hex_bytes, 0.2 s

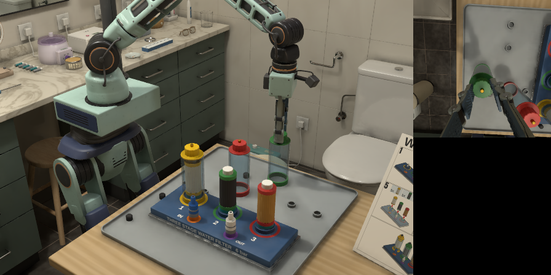R 194 625 1215, 0 100 0, -31 0 -95, 37. Base. Camera 794, -1 47 88, 100 2 0

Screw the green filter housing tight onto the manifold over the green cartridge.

7FB80B7748038017E1CA9800800800
